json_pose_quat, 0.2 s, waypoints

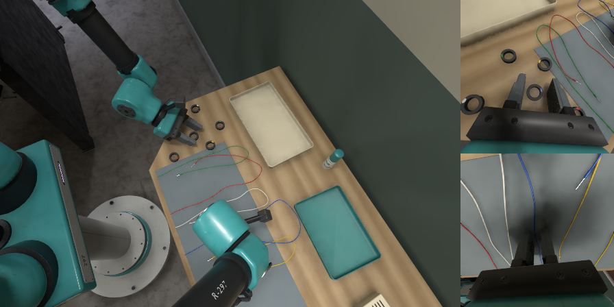R 534 -281 12, 3 0 -100, 4 -100 0, 16. L 574 11 21, 58 -58 -58, -70 -71 0, 40. Camera 528 -335 686, 16 34 -93, 89 -45 -1
{"right": {"position": [0.534, -0.281, 0.012], "rotation": [0.001, -1.000, -0.020, -0.013], "gripper": 0.016}, "left": {"position": [0.574, 0.011, 0.021], "rotation": [0.176, 0.821, -0.337, 0.425], "gripper": 0.040}}

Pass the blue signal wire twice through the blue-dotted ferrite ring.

{"right": {"position": [0.534, -0.281, 0.010], "gripper": 0.000}, "left": {"gripper": 0.001}}
